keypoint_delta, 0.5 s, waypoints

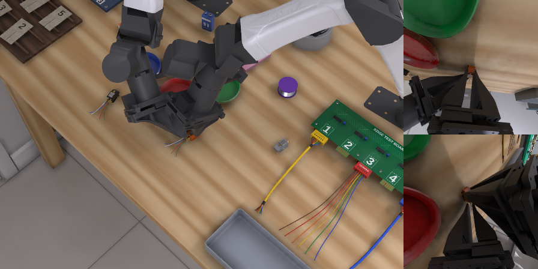R -55 1032 622, 32 63 -71, 38 -77 -51, 8. L -25 1034 629, -39 88 -28, 61 2 -79, 13. Camera 1051, -1 86 51, 100 1 0

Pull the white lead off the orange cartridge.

R502500499497501499497501499 L500500500497500504503500496
